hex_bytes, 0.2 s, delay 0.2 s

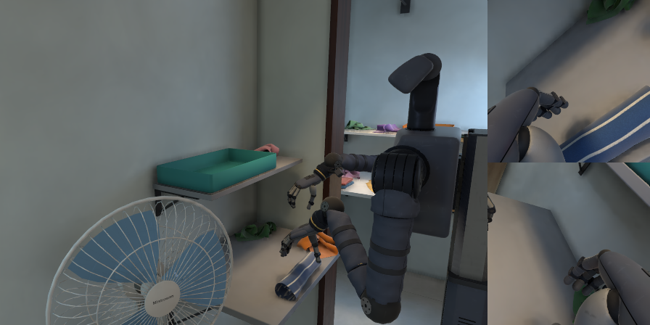R 232 466 1366, -18 98 -4, -96 -18 -20, 51, tips 14 14 124, 21 80 125, 4 80 125, -12 81 122, -28 83 109. L 199 565 1125, 1 100 0, 84 -1 -54, 96, tips 15 12 123, 21 -106 124, 4 -106 125, -13 -107 122, -28 -104 102. Base. Camera 1419, 0 21 98, 100 0 0

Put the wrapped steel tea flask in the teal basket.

8008008008008008007608008008008008008008008008008008008008008008008027FE8548008008000008027EC80D80181980C8018178008008177FF80281B810800800800
